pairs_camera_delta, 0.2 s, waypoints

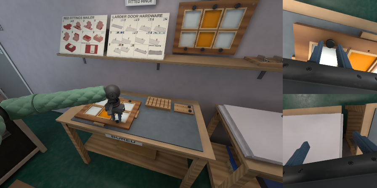R 599 85 383, 0 85 53, -99 -5 9, 110. L -161 165 688, 0 84 54, -96 -15 22, 34. Base. Head 6 32. Camera 564, 0 -84 -54

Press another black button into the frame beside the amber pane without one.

R: position x=+0 y=+0 z=+0 | L: position x=+27 y=-20 z=-6 rotation rx=-0.1 ry=+0.0 rz=+0.0
